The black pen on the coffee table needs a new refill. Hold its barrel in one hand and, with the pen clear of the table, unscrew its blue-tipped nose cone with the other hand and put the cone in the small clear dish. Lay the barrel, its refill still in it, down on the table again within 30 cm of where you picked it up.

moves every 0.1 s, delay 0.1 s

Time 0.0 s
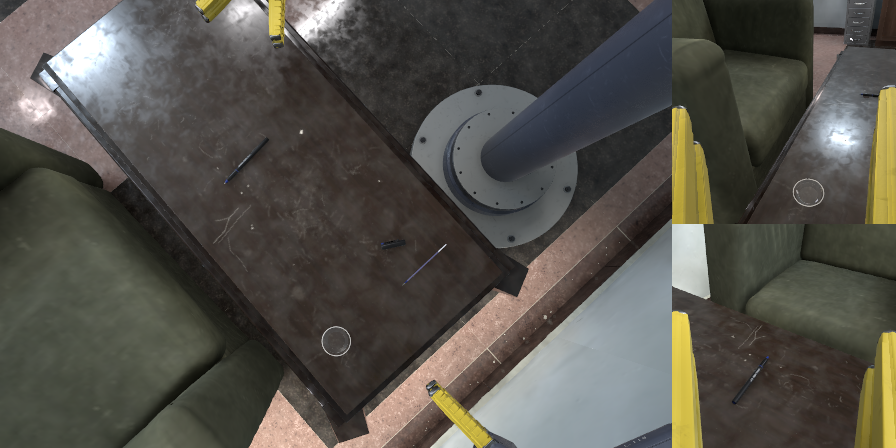C585 R455690354464507407407500536110e551643419 L526672188409507541541496591110e647641210

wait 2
R499500498499501499500
R497499494498502498500
R496498490497503496500
R494496487495505495500
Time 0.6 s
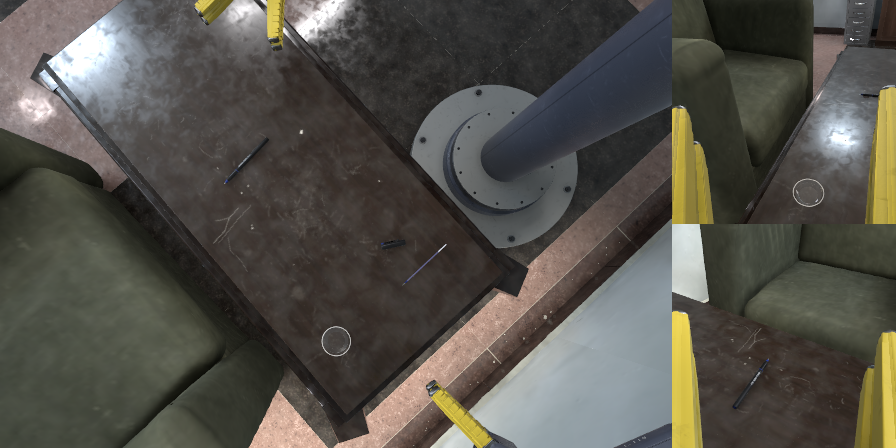C585 R454689352462506408408502538110e551644418 L526672188409507541541496591110e647641210

R493495485493507493500e505505491
R491494481492508491500e505506490
R490493479491509489500e506507486
R489492477488510488500e508509482
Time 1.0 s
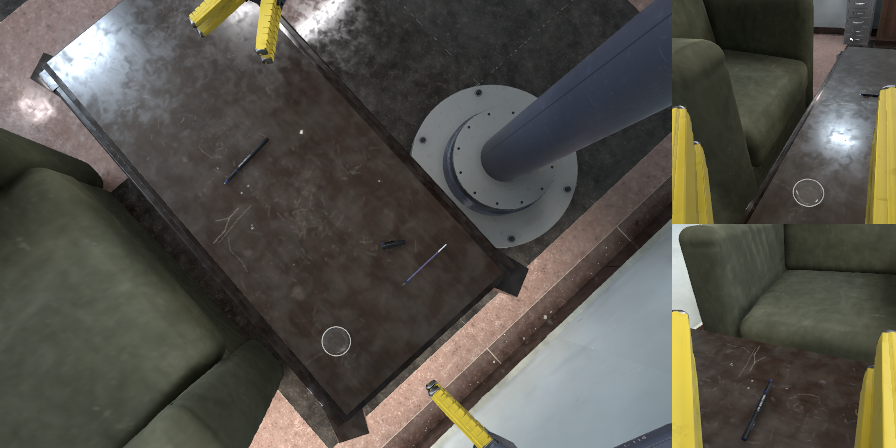C585 R451687345453502412413517546110e553646414 L526672188409507541541496591110e647641210

R489491476486511486500e509509480
R488491475484512484500e510509478
R488491475483513482500e512510476
R489491474481513479500e513510474
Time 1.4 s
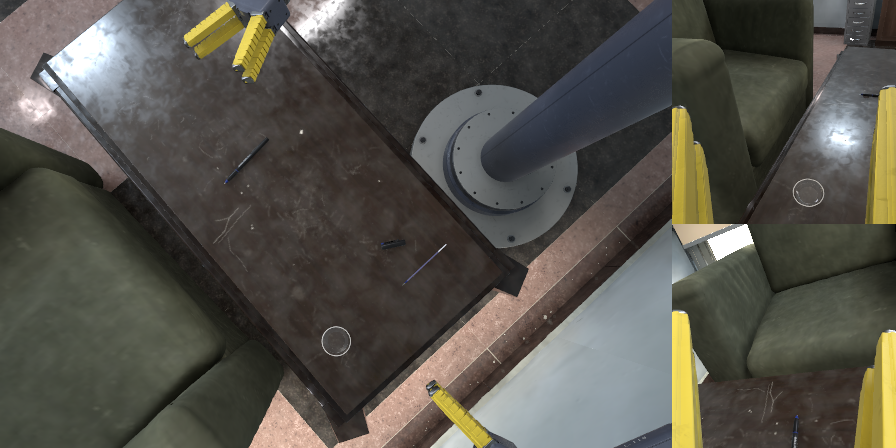C585 R446683335439495421428546552110e556649406 L526672188409507541541496591110e647641210

R491491475478513478500e514509473
R492493476476514476500e515509472
R494496477475514475500e515508471
R495498479474514474500e515507471
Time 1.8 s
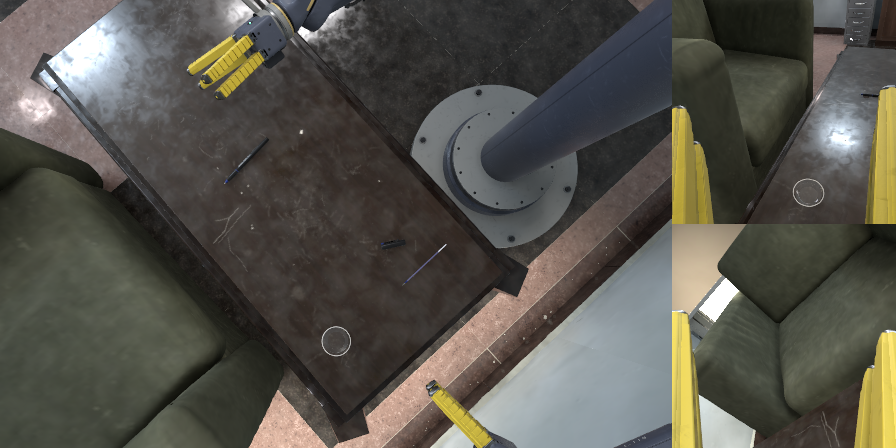C585 R442680324423496436461582541110e561653395 L526672188409507541541496591110e647641210

R496504484475514473500e513505473
R497510491477513472500e511504478
R498517497479513472500
R498523504481514472500
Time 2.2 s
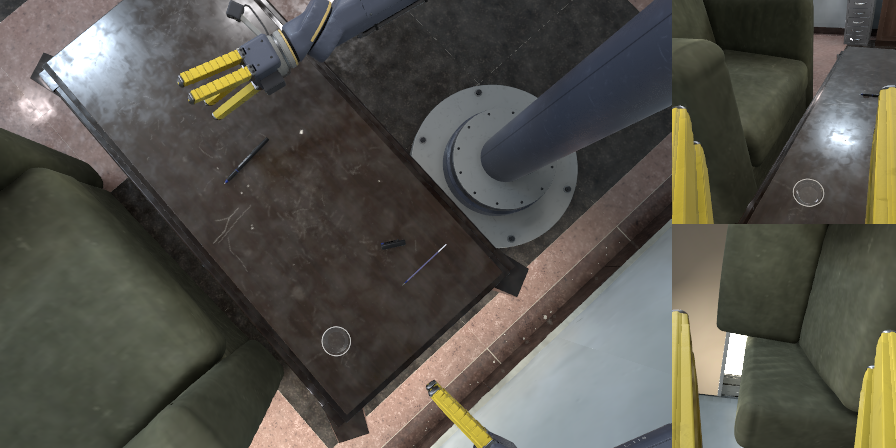C585 R440683318413509452504599511110e566655384 L526672188409507541541496591110e647641210

R500527506483515472500
R504529507485515472500
R508529506485514473500e500500495
R511528506486514474500e499499497
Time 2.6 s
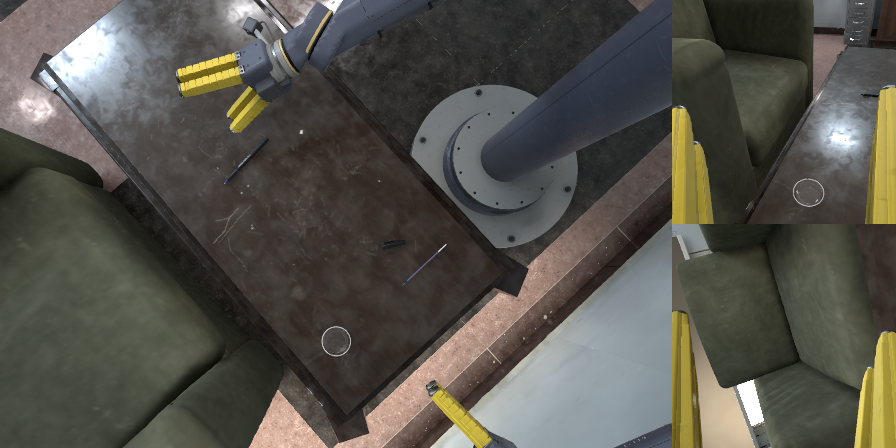C585 R441694321413535465544588481110e568656380 L526672188409507541541496591110e647641210

R514526505488514474500e499499496
R517524502488514475500e499499494
R519522501489514477500e499499495
R521521500491514478500e499499495
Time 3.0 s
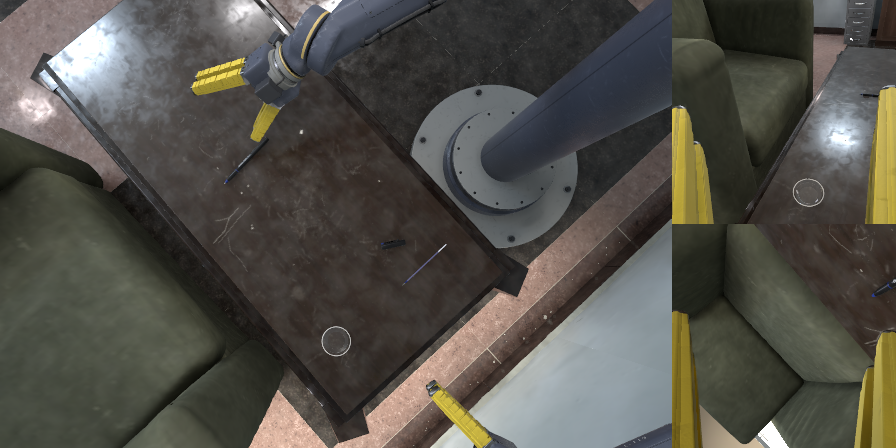C585 R448705322425560473565561454110e568656378 L526672188409507541541496591110e647641210

R522518499492513479500e498499495
R522515499493512480500e498499496
R522512499495511482500e498499496
R521510498496510484500e499499496
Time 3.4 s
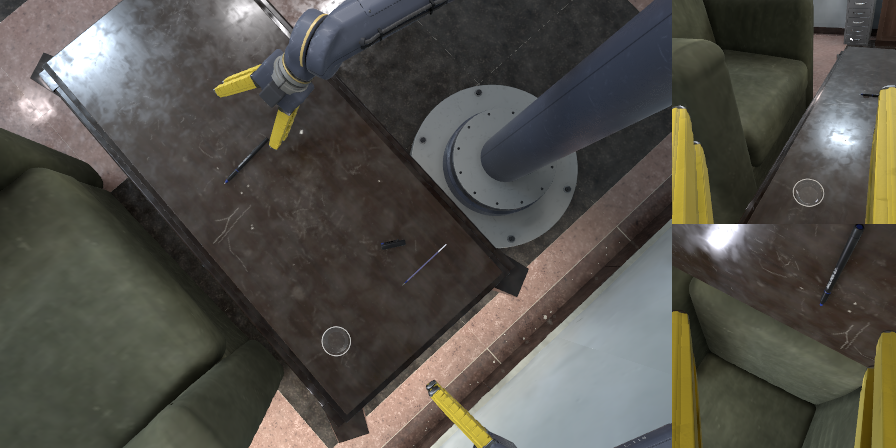C585 R457713322441577478569534436110e567655376 L526672188409507541541496591110e647641210

R520509498496509485500e499499496
R518507499497507487500e499499497
R516505499498506489500e499499498
R513504499498506491500e499499498
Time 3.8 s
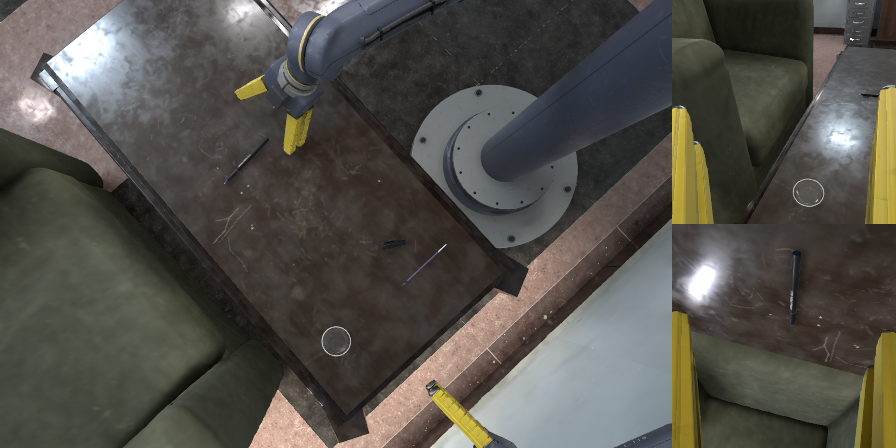C585 R466716321455587480565517426110e567655375 L526672188409507541541496591110e647641210

R511503499499505492500e499499498
R508502500500503494500e499500498
R506501500500502496500e499500499
hold
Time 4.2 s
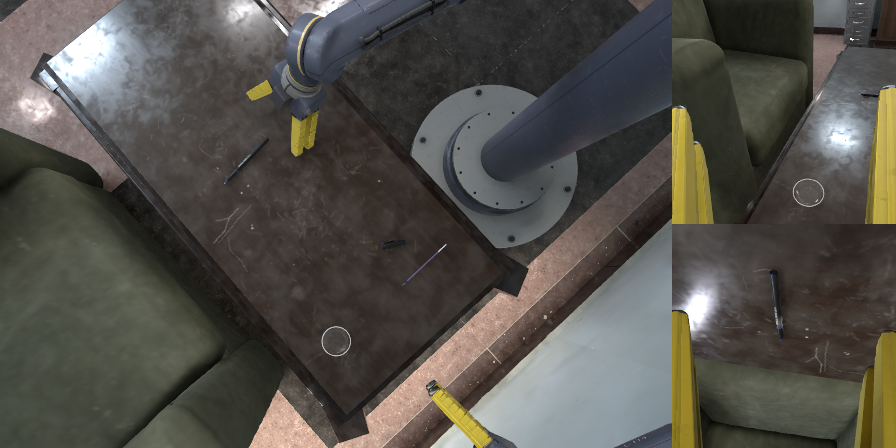C585 R470717321463591482561509422110e567655374 L526672188409507541541496591110e647641210

R501501500
hold
hold
R499500500500500500460
R495504498498500501460
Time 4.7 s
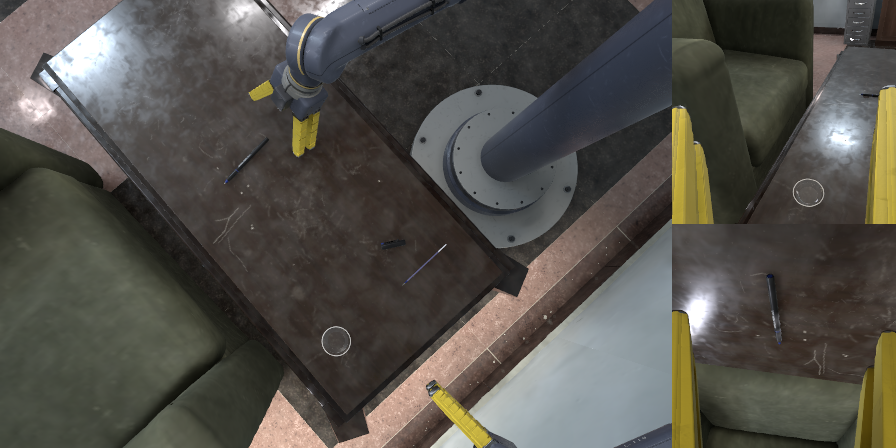C585 R471717321464591482561509421110e567655374 L526672188409507541541496591110e647641210

R490510496496499502460
R481518492494498504500
R472523488492498506460
R468527486490497507460
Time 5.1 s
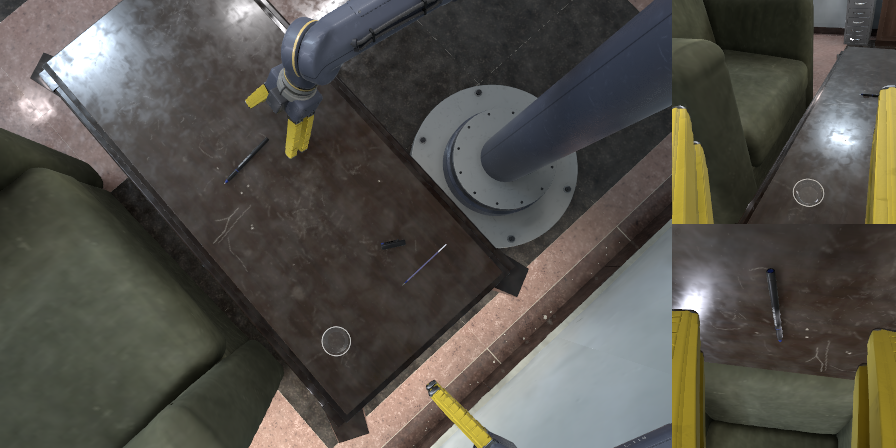C585 R466722319461589477562506422096e563654375 L526672188409507541541497591110e647641210

R469528487489497507460
R476528491490497507460
R484525493492498506471
R492517497495499504500
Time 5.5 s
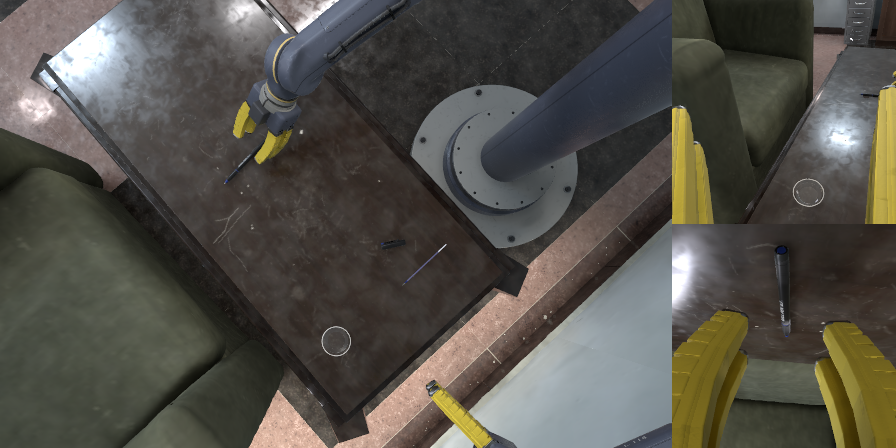C585 R453734314454581463565501424043e548648373 L526672188409507541541496591110e647641210

R497509500497500502500
R500504501
hold
hold
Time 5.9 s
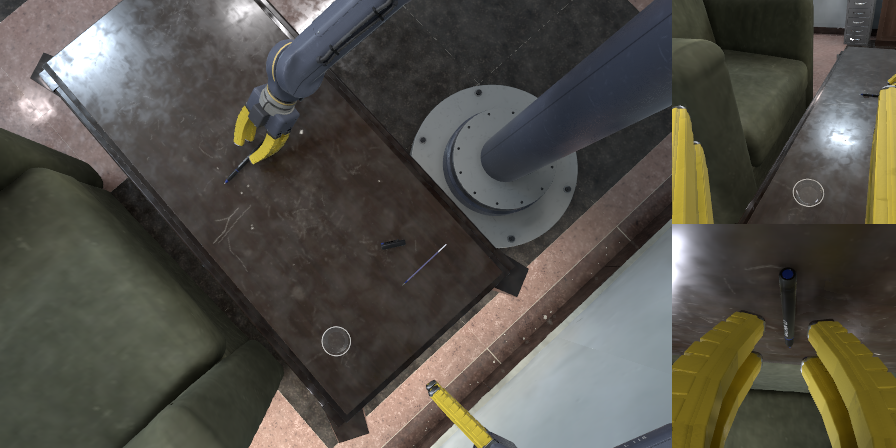C585 R451739313451577458565500424029e543645371 L526672188409507541541496591110e647641210

hold
hold
R501502501
R501504502
R501506502
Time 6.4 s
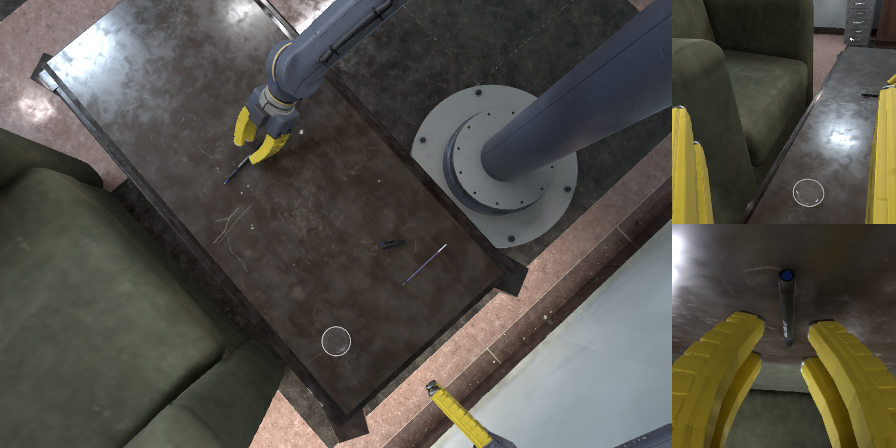C585 R452739313452577458565500424029e543645371 L526672188409507541541496591110e647641210

R500505500
R500506499
R500506500
R500506500
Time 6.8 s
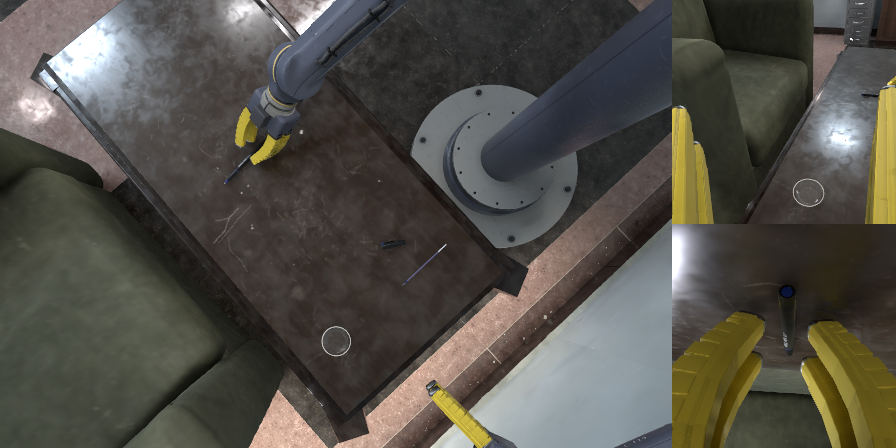C585 R452742314452577458565500424029e541643370 L526672188409507541541496591110e647641210

R500505500
R500500500
hold
hold
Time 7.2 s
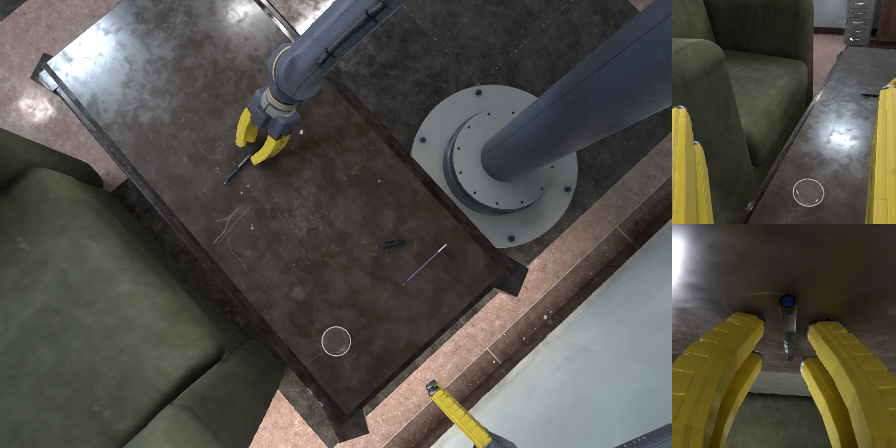C585 R452743314452577459565500424029e539642368 L526672188409507541541496591110e647641210

hold
hold
hold
hold
R500502499
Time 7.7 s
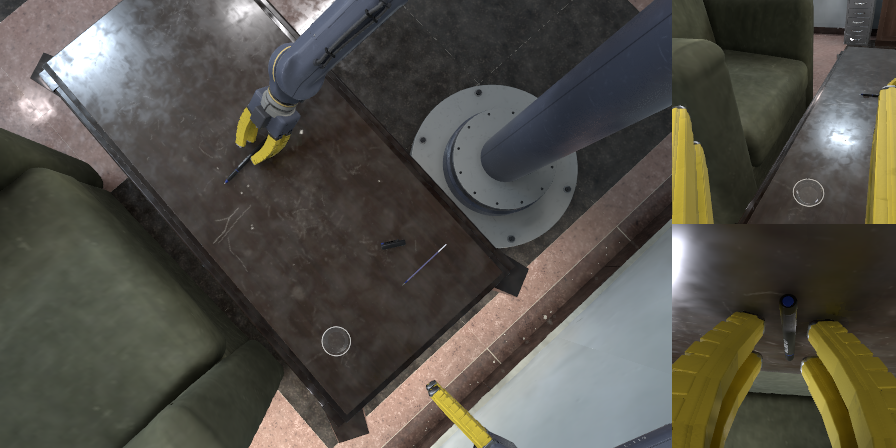C585 R452743314452577458565500424029e540642369 L526672188409507541541496591110e647641210

R500503500500500501490
R500503500500500501490
R501502500500500500490
hold
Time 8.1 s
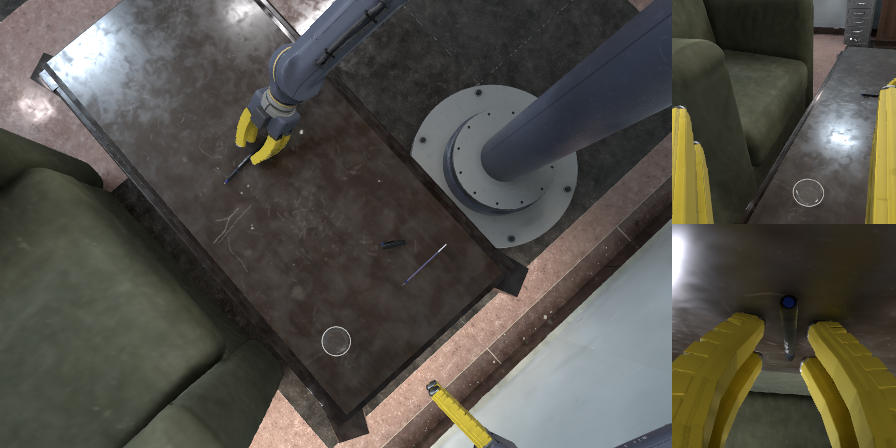C585 R451743314451577459565500424026e539642368 L526672188409507541541497591110e647641210

R501503500500500500490
R501502500500500500490
R502502501500500500491
R502502501
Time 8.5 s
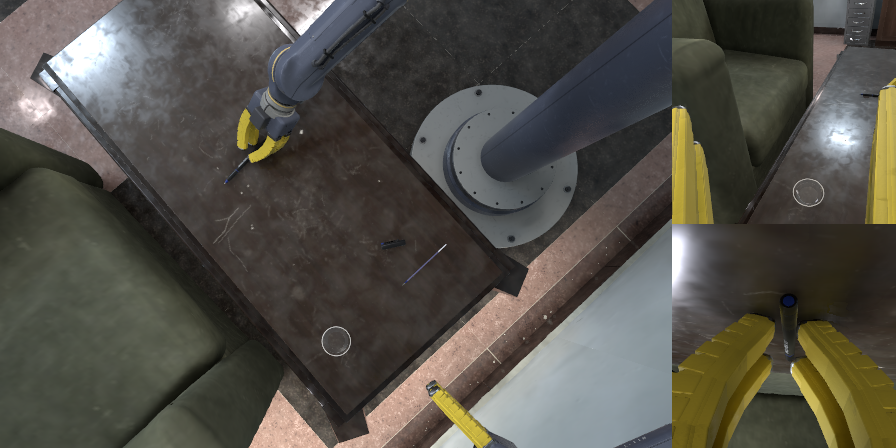C585 R451743313451577459565500424011e539642368 L526672188409507541541496591110e647641210

hold
hold
R501502501
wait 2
R506502502
